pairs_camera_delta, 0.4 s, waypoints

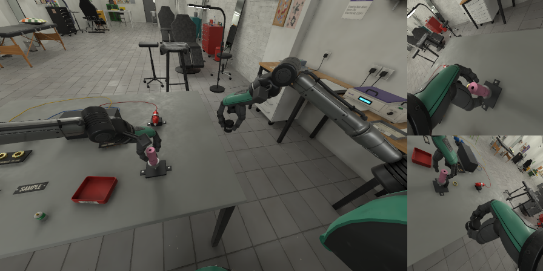R 87 -37 493, -4 74 67, -81 -41 41, 23, tips 16 27 124, 24 65 125, 7 66 125, -10 43 56, -22 42 51. L -188 63 517, -5 75 66, -36 60 -71, 37, tips 16 -21 124, 24 -73 125, 6 -73 125, -10 -40 66, -21 -39 60. Base. Head -20 34. Camera 1293, 5 -75 -67

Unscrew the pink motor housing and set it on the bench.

R: position x=+0 y=+0 z=+0 grip=-16 thumb thumb_x=+1 thumb_y=+14 thumb_z=-3 index index_x=-1 index_y=-6 index_z=-2 middle middle_x=+0 middle_y=-7 middle_z=-3 ring ring_x=+0 ring_y=+0 ring_z=+0 little little_x=+0 little_y=+0 little_z=+0 | L: position x=-1 y=-2 z=+2 rotation rx=-1.8 ry=+25.6 rz=+21.8 grip=+1 thumb thumb_x=+0 thumb_y=+0 thumb_z=+0 index index_x=+0 index_y=+0 index_z=+0 middle middle_x=+0 middle_y=+0 middle_z=+0 ring ring_x=+0 ring_y=+0 ring_z=+0 little little_x=+0 little_y=+0 little_z=+0 | base forward=+0 left=+0 turn_left=+0.0
